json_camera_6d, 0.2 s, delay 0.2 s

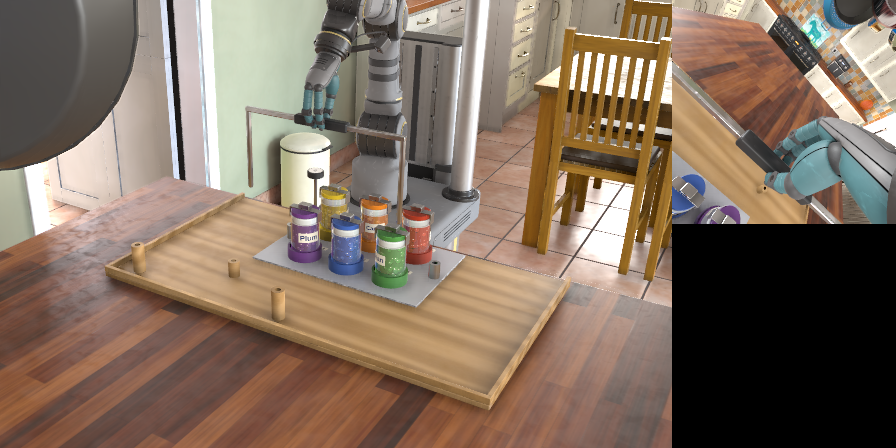R -25 -178 1346, -2 91 42, -52 35 -78, 12, tips 13 27 104, 21 51 105, 6 52 105. Base. Camera 705, 2 -91 -42
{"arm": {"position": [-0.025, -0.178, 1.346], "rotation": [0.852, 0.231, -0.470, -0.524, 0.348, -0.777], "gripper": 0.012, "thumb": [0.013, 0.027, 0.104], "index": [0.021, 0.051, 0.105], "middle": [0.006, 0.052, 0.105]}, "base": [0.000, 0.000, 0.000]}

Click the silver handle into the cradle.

{"arm": {"position": [0.045, -0.138, 1.413], "rotation": [0.859, 0.226, -0.459, -0.512, 0.354, -0.783], "gripper": 0.000, "thumb": [0.015, 0.043, 0.099], "index": [0.019, 0.043, 0.103], "middle": [0.005, 0.045, 0.102]}, "base": [0.000, 0.000, 0.000]}
